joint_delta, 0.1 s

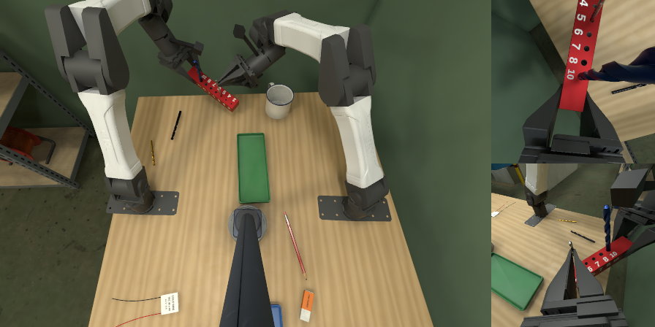R joints 31 47 63 67 26 85, 373 86 151, -43 79 -44, 83 54 15, 4. L joints 5 32 73 73 71 57, 449 176 99, 1 -32 -95, -78 59 -21, 36. Camera -99 2 623, 42 1 -91, 3 -100 0

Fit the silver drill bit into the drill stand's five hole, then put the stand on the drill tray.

R500501500504499490496 L500500500500500500490
